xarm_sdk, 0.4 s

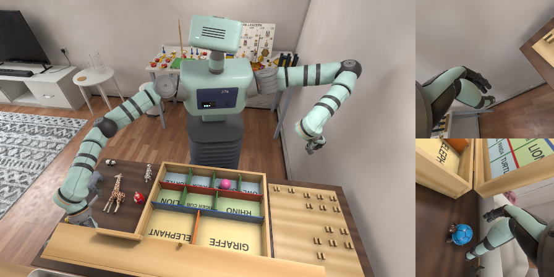R 647 -461 94, 14 -18 -97, 78 62 0, 79, tips 13 -7 104, 20 85 106, 6 85 105. L 334 404 160, -25 -3 -97, 13 -99 0, 15, tips 13 -25 104, 20 -53 105, 5 -53 105. Base. Camera 881 -86 818, -70 4 -71, 6 100 -1
right.set_servo_cartesian([647.4, -461.0, 94.2, -180.0, 13.3, 128.6])
right.set_gripper_position(832)
right.move_thumb(12.7, -6.7, 104.4)
right.move_index(20.3, 85.0, 105.7)
right.move_middle(5.7, 84.7, 105.0)
left.set_servo_cartesian([333.5, 403.6, 160.0, -179.9, 14.9, 7.4])
left.set_gripper_position(159)
left.move_thumb(12.6, -25.4, 104.5)
left.move_index(20.0, -53.1, 105.3)
left.move_middle(5.2, -53.1, 105.4)
base.move(0.0, 0.0, 0.0)

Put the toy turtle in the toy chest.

right.set_servo_cartesian([652.7, -462.4, 71.7, -180.0, 14.2, 128.2])
right.set_gripper_position(828)
right.move_thumb(12.8, -6.7, 104.7)
right.move_middle(5.7, 84.9, 105.0)
left.set_servo_cartesian([332.9, 403.5, 160.4, -179.9, 14.9, 7.5])
left.move_thumb(12.6, -25.5, 104.5)
left.move_index(19.8, -53.6, 105.7)
left.move_middle(5.2, -53.6, 105.3)
base.move(0.0, 0.1, 0.0)
